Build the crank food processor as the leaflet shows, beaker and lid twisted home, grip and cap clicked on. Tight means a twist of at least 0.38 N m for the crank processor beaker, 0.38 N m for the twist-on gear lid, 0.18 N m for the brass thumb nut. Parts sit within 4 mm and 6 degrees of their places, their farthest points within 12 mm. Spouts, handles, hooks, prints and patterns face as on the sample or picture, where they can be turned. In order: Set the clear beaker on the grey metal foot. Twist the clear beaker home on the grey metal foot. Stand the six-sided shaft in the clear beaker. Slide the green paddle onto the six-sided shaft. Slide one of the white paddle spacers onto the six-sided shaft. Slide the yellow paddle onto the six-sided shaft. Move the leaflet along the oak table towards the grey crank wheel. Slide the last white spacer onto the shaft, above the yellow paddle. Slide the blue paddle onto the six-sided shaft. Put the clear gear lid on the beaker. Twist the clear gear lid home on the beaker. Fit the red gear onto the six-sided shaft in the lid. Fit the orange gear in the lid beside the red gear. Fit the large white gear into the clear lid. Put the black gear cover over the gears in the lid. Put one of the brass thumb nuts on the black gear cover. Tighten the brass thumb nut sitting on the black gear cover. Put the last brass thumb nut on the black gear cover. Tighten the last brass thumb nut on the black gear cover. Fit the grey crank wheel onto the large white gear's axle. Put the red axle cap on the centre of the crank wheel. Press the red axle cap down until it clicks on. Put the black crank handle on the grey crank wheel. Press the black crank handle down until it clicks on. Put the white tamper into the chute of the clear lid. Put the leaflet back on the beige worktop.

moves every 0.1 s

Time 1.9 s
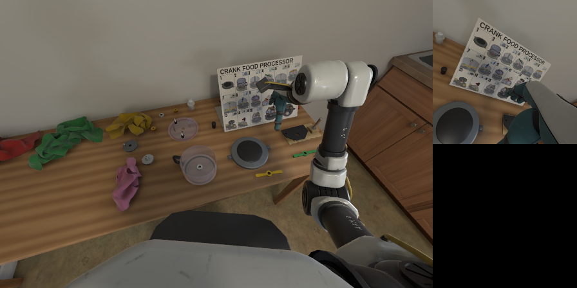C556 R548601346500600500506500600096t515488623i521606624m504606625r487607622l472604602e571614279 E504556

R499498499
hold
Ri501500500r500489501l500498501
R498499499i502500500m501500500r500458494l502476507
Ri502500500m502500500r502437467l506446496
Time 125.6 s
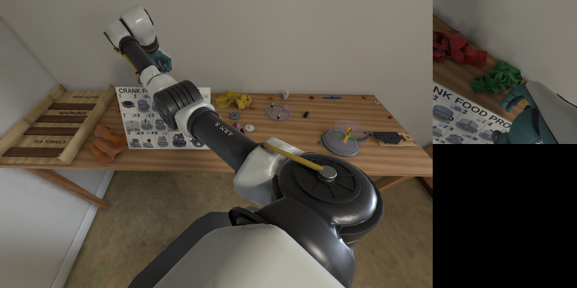C553 R439597405498597476509525597040t515519625i523574626m506574625r490540566l478539559e477566326 E457553

Rt500487502i497515502m499483487
Rt500477500i495525500m499471467
Rt500474498i494524497m500476459
Rt501481497i495515496m501489466
Rm501498485
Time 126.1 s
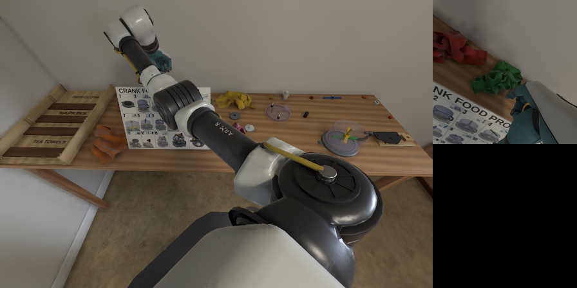C553 R439597405498597476509525597067t515491624i517602625m506544582r490540566l478539559e477566326 E457553

Rm500499494
Rm500500497
R503498498t500505501i499495500m500500497
R516500500502502501500t499511501i499489500
R533502501503504501500t500514501
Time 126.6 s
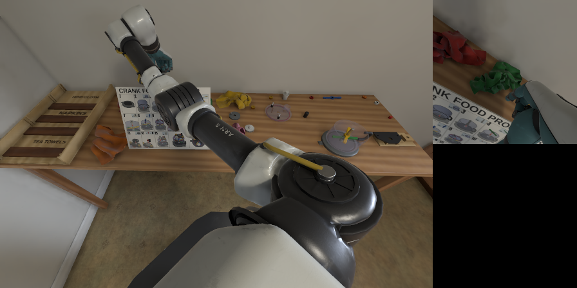C553 R442597406497597477510524597061t515493624i515595627m506544575r490540566l478539559e479569326 E457553

R548504503503505501500t500512497i500495498
R554504504504505502500t500511491i500492488
R556504504504506502500t501513483i501488482
R556503503504506501500i501490485
R556500503504506501500t500509492i501494494
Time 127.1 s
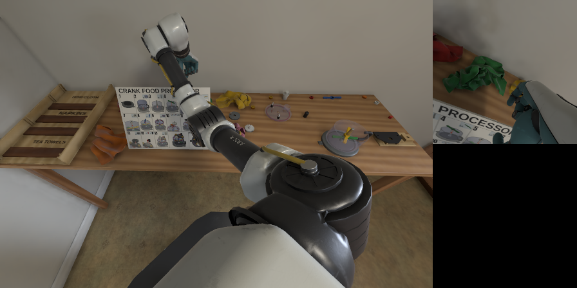C553 R468600409492598484519517597031t517515610i516578609m506543575r490540566l478539559e495589329 E457553

R556499504505506501500t499504499i500498500m500500499
R556501504505506501500t500502499i501498499
R555506504504506501500t500501498i500498498
R553514504504506501500t500506498i501492497m500500498r500501498l501500499
R549522504504506501500t500502499i500498500m500500501r500500501l501500500
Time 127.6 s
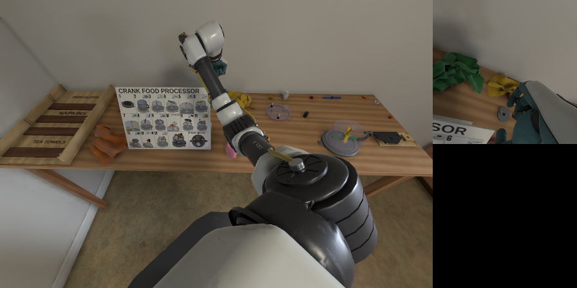C553 R496604412489599493529510595023t516520606i517572607m506544573r490540565l478539559e521599331 E457553

R542532502504505501500t501504499i501496499m501500500r499500500
R536539502503504501500t501499500i500503501m500500501r500500501
R533543502503503500500
R531544502503503500500
R531545501503504500500
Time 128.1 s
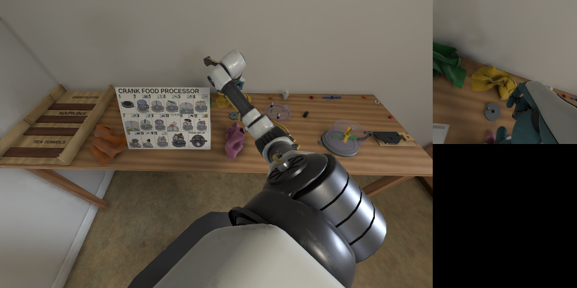C553 R515624414488599499535505593022t517521606i517573607m506543574r490540566l479539559e547605324 E457553

R532545502503504500500
R533545502503504500500
R532543502503504501500
R528537501503503501500
R522529501502502500500
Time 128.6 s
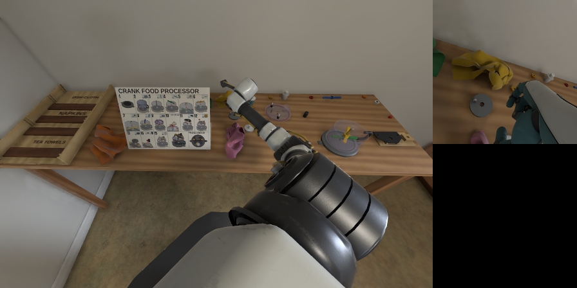C553 R530647416487599505542501591022t517521606i517573608m506543574r490540566l479539559e560607317 E457553

R513516500
R504505499501501500500
hold
hold
hold
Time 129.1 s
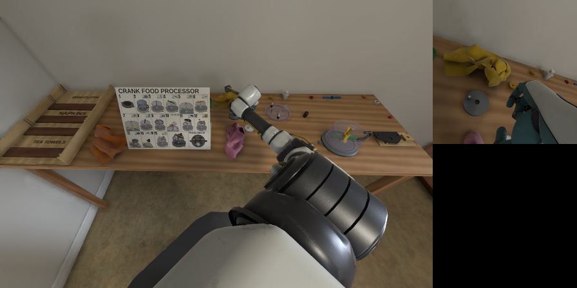C553 R534652417487599506543500590022t517521606i517573608m506543574r490540566l479539559e561607315 E457553

hold
R500498500
hold
R499498500
hold
hold
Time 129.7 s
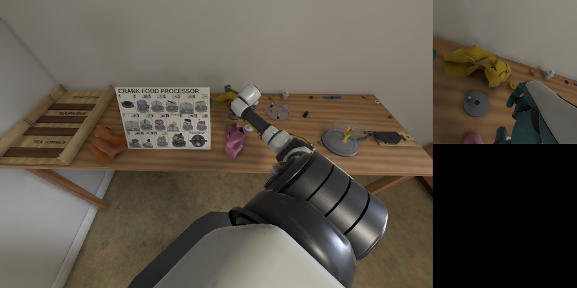C553 R534652417487599506543500590022t517521606i517573608m506543574r490540566l479539559e561607316 E457553

R500499499
hold
B499499500
B497497501
B494494501
B491492502
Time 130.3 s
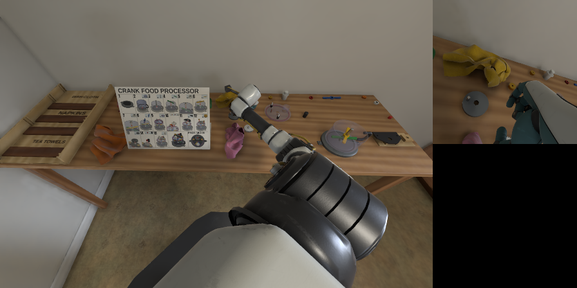C553 R535652417487599506543500590022t517521606i517573608m506543574r490540566l479539559e562607316 E457553

R501498498500500500500 B489490502
B487488503
B484485503
R500498499 B482484503
B480482504
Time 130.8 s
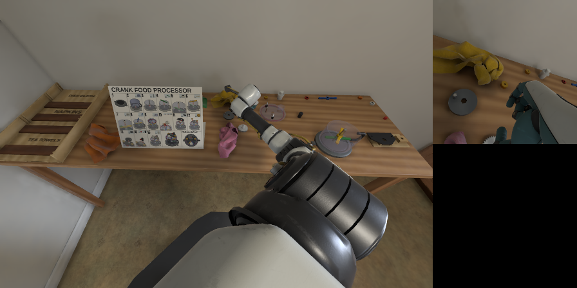C553 R534652417487599506543500590022t517521606i517573608m506543574r490540566l479539559e561608316 E457553

B478480505
B476478505
B475477505
B473475505
B472474505
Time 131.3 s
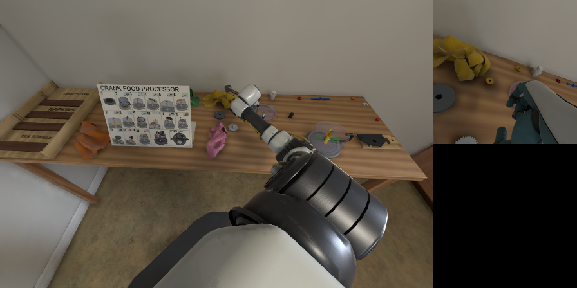C553 R534652417487599506543500590022t517521606i517573608m506543574r490540566l479539559e561607316 E457553

B470472506
B469471506
B469471506
B468470507
B467470507
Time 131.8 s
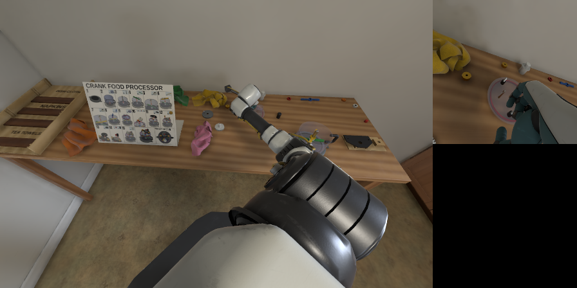C553 R534652417487599506543500590022t517521606i517573608m506543574r490540566l479539559e561608316 E457553

B466469507
B466468507
B466468507
B466469506
B467469506
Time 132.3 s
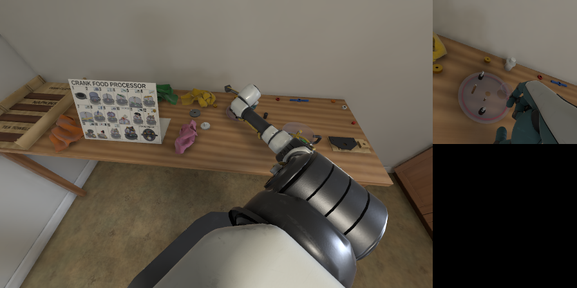C553 R534652417487599506543500590022t517521606i517573608m506543574r490540566l479539559e560608316 E457553

B467469507
B468471507
B468471506
B469472506
B471473506
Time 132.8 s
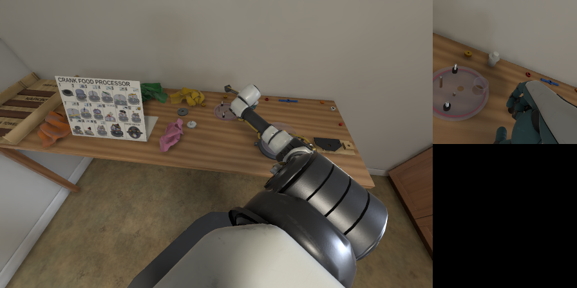C553 R534652417487599506543500590022t517521606i517573608m506543574r490540566l479539559e561608316 E457553

B473474505
B474475505
B475478505
B477479505
B479480504
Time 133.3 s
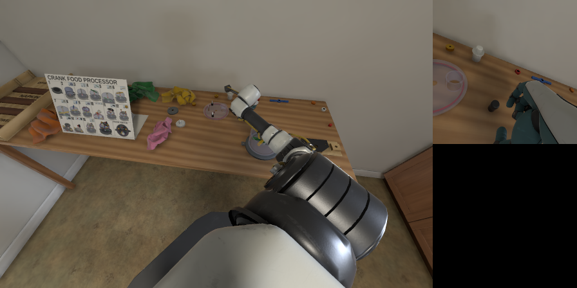C553 R534652417487599506543500590022t517521606i517573608m506543574r490540566l479539559e560608316 E457553

B481483504
B483485503
B485486503
B488488503
B490491502
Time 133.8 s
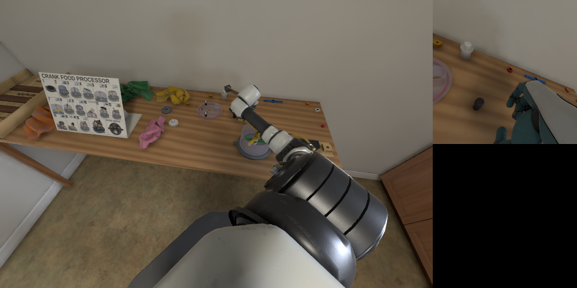C553 R534652417487599506543500590022t517521606i517573608m506543574r490540566l479539559e560608316 E457553

B492493501
B495495501
B498498501
B499499500
B498497500
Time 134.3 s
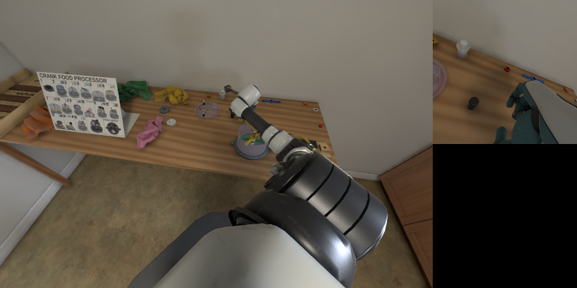C553 R534652417487599506543500590022t517521606i517573608m506543574r490540566l479539559e560608316 E457553

B496495501
B493492502
B491489502
B489485502
B488483503
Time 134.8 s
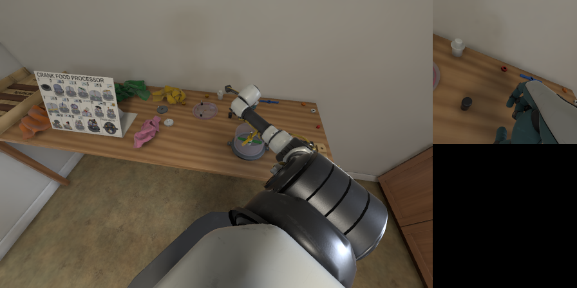C553 R535652417487599506543500590022t517521606i517573608m506543574r490540566l479539559e561607316 E457553

B486481504
B484478504
B482476504
B481474504
B480473505
